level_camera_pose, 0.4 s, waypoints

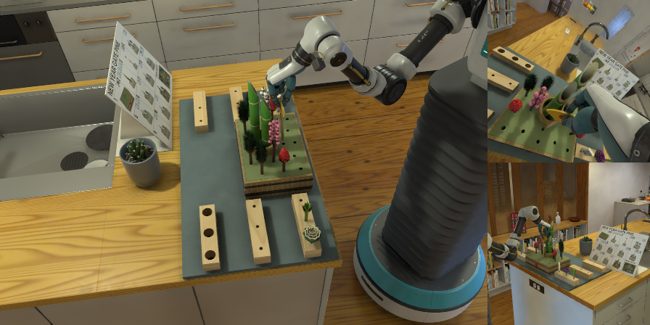R 60 803 957, 1 100 -7, -100 0 -1, 0, tips 15 40 124, 16 54 125, 6 45 63, -10 43 56, -22 42 51. Base. Camera 1054, -4 74 67, 100 6 0
R515701489501600493400500499000t500500500i500500500m500500500r500500500l500500500 B500500500

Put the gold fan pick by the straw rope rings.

R515705489t501513495i502487495
